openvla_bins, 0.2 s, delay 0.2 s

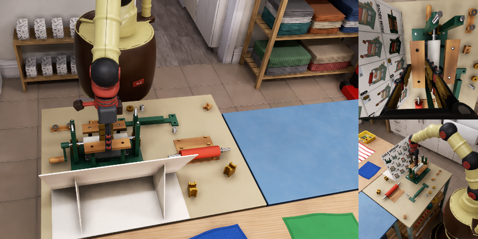R -235 72 1190, -11 73 68, -26 -68 69, 39. Base. Camera 1017, 11 -73 -68

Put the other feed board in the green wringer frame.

128 129 130 128 128 128 60 128 128 128
